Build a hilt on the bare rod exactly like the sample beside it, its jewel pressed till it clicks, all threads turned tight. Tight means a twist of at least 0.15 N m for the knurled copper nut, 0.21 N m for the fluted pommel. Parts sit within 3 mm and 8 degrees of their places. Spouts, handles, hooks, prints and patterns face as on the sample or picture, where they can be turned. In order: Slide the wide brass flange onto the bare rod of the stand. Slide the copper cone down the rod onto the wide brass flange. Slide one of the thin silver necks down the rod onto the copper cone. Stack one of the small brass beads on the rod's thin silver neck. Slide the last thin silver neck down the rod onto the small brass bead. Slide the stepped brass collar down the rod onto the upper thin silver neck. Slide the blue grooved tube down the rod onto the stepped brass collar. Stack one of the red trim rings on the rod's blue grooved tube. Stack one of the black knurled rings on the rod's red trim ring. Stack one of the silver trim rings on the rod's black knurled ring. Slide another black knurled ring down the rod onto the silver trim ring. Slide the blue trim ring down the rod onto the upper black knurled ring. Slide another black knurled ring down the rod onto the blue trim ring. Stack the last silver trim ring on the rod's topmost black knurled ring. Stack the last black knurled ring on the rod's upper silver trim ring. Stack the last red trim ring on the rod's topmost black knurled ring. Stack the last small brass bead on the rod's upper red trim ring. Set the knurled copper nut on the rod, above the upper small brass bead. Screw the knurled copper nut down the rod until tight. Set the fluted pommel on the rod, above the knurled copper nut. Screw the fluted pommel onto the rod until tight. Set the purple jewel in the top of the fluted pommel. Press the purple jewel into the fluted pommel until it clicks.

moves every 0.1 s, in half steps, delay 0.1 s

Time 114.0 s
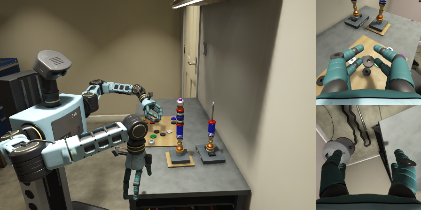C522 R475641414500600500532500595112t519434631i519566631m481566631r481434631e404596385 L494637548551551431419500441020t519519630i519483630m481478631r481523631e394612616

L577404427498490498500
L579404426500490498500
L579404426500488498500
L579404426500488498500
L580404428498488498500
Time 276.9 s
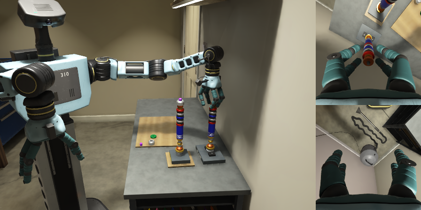C522 R425590373500600500575500566112t519434631i519566631m481566631r481434631e350545383 L553597491500600500446500584033t519525631i519475631m481475631r481525631e494567534

L498496498502498500500t500488500i500511500m500511500r500489500
L498496498502500500500t500489500i500511500m500511500r500489500
L496498501500506500500t500495500i500505500m500504500r500501500
L494500503500522500500t500498500i500504500m500499500
L493500507500542500500t500498499i500503499m500506498r500493498
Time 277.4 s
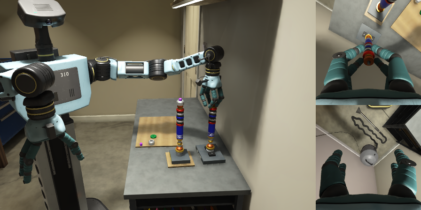C522 R425590373500600500575500566112t519434631i519566631m481566631r481434631e350545383 L553597490500600500447500585012t519513631i519485631m481481632r481522632e494566533

L492498511500570500500t500495498i500507498m500510497r500488497
L493498517500596500500i500506497m500510497r500488497
L495498519500616500500i500504498
L500498522500630500500
L504498522500636500500
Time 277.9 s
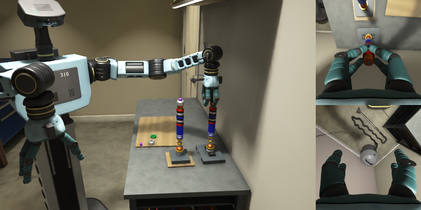C522 R425590373500600500575500566112t519434631i519566631m481566631r481434631e350545383 L552597493500600500504500600001t519509629i519491628m481482631r481520631e494566536

L507498521500640500500
L511498518502640500500
L514498514502642500500
L518498509502642500500
L519498507500640500500
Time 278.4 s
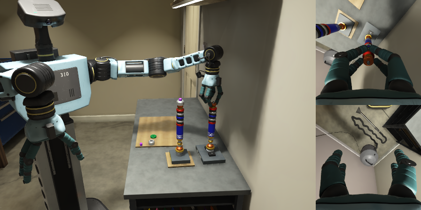C522 R425590373500600500575500566112t519434631i519566631m481566631r481434631e350545383 L555597497500600500587500549001t519508629i519492628m481481631r481520631e493565538

L520498501500640500500
L520498497500640500500
L519498493500642498500
L516498489500640498500
L514498486500634498500
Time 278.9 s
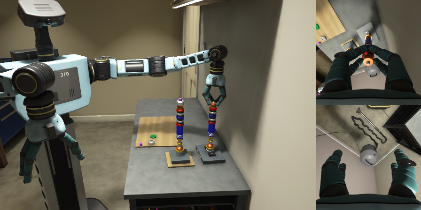C522 R425590373500600500575500567112t519434631i519566631m481566631r481434631e350545383 L559597497499600500587501452001t519508629i519492628m481481632r481519631e494562533

L510498484502622498500
L506498485500602498500
L502498488500578498500
L499498492500548500500
L497498496500524500500
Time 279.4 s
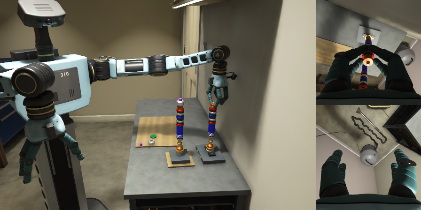C522 R425590373500600500575500566112t519434631i519566631m481566631r481434631e350545383 L562597495500600500529500404001t519508629i519492628m481480632r481519631e494560528

hold
hold
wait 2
Lt500502500i500499500m500509497r500492497
Lt500508501i500493502m500503498r500498499
Lt500514502i500486503m500497500r500504500
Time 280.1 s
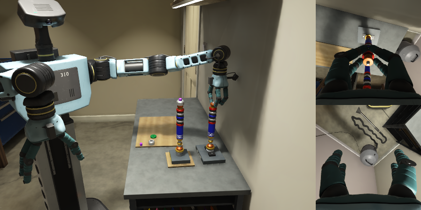C522 R425590373500600500575500566112t519434631i519566631m481566631r481434631e350545383 L562597494500600500523500403002t519510629i519491628m481480632r481519631e494560527

Lt500514502i500485503m500495500r500506500
Li500489501m500495500r500506500
Lr500504500
L496498501r500501500
hold
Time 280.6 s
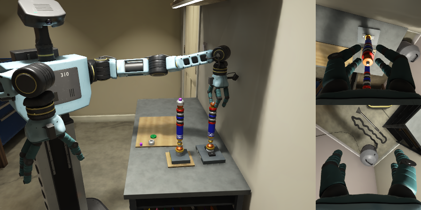C522 R425590373500600500575500566112t519434631i519566631m481566631r481434631e350545383 L562597494500600500523500403033t519525631i519476631m481475631r481525631e494560527

L496498501500490500500
L495498505500472500500
L491498509500444498500m500501500
L488498514500416498500
L484498515500394500500
L482498515500376500500
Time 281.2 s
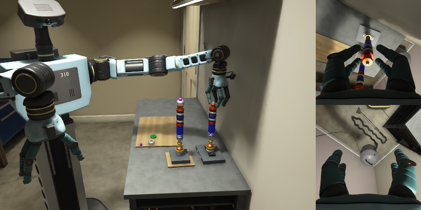C522 R425590373500600500575500566112t519434631i519566631m481566631r481434631e350545383 L561597495500600500548500412033t519525631i519475631m481475631r481525631e494561529

L478498514500366500500
L475498510500362500500
L475498506498360500500
L474498500498360500500
L473498496500358500500
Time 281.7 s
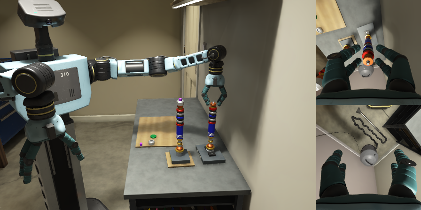C522 R425590373500600500575500566112t519434631i519566631m481566631r481434631e350545383 L558597498500600500599500487034t519525631i519475631m481475631r481525631e494563535

L474498492500358500500
L478498487500358500500
L481498485498360500500
L485498482498360500500
L489498480498360500500
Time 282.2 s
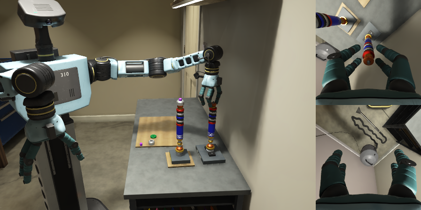C522 R425590373500600500575500566112t519434631i519566631m481566631r481434631e350545383 L553597496500600501562499578034t519525631i519475631m481475631r481525631e493565538

L493500479500362500500
L497498480500370500500
L499498482500386500500
L500498486500408498500
L499498492500436498500
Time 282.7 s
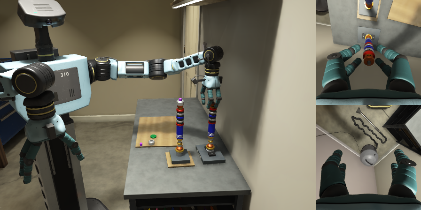C522 R425590373500600500575500567112t519434631i519566631m481566631r481434631e350545383 L553597492500600501472499596034t519525631i519475631m481475631r481525631e494566534

L497498496
hold
L496498501500496500500
hold
hold
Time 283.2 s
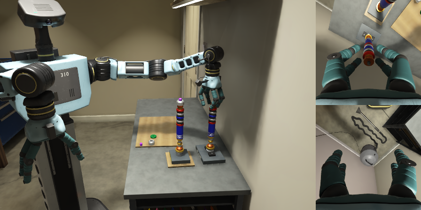C522 R425590373500600500575500566112t519434631i519566631m481566631r481434631e350545383 L553597490500600501446500584034t519525631i519475631m481475631r481525631e494567533

L498498500498500500500t500493500i500505500m500507500r500494500
Lt500487500i500512500m500513500r500488500
Lr500488500
L496498503500506500500t500499499i500502499m500503499r500497499
L495500505500522500500t500501498i500502498m500506496r500493496
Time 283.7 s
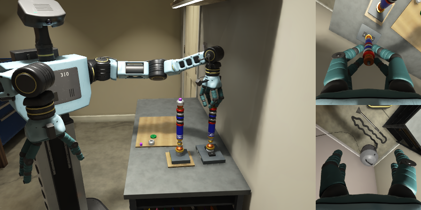C522 R425589373500600500575500566112t519434631i519566631m481566631r481434631e350545383 L553597491500600500446500584013t519513631i519485631m481482633r481521632e494567533

L493500507500542500500t500501498
L494500511500570500500
L492498515500596500500r500493498
L495498519500618500500
L500498522500632500500
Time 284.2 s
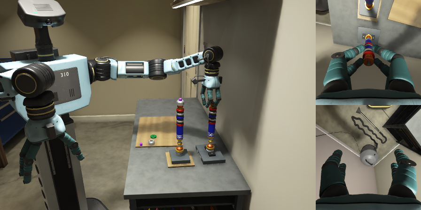C522 R425590373500600500575500566112t519434631i519566631m481566631r481434631e350545383 L552598492500600500487500599013t519515629i519485629m481481630r481521631e494567535

L504498522500638498500
L507498521500640498500
L511498516500634500500
L512498514500624500500
L511498508500604500500
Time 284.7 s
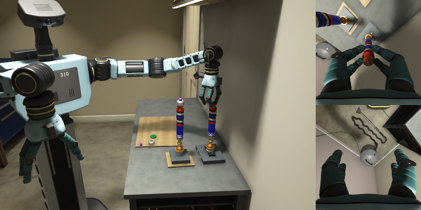C522 R425589373500600500575500566112t519434631i519566631m481566631r481434631e350545383 L554598497500600500575501566013t519515629i519485629m481481631r481520630e493565538

L509496507500580498500
L505498503500548498500
L500498502500524498500
hold
hold
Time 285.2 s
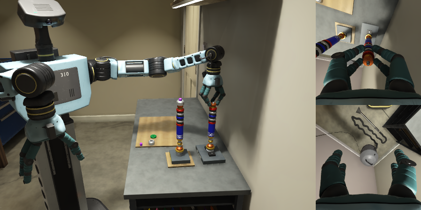C522 R425590373500600500575500567112t519434631i519566631m481566631r481434631e350545383 L556598498500600499596500527013t519515629i519485629m481480631r481519630e493564537

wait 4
Lt500501500i500499500m500506498r500495498
Lt500505501i500495501m500501500r500500499
Lt500509502i500491502m500496501r500504501
Lt500509502i500491502m500495501r500506501
Lt500506501m500495500
Lm500497500
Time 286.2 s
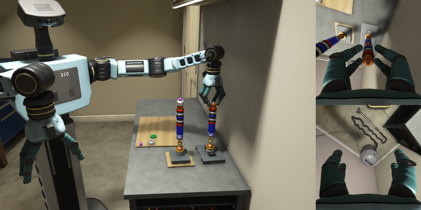C522 R425590373500600500575500566112t519434631i519566631m481566631r481434631e350545383 L556598498500600499596500527028t519523631i519479631m481477631r481522631e493564537

Li500498500r500501500
hold
L494496499500488500500
L491498497500468500500
L487498496500440500500
L485498492500414500500
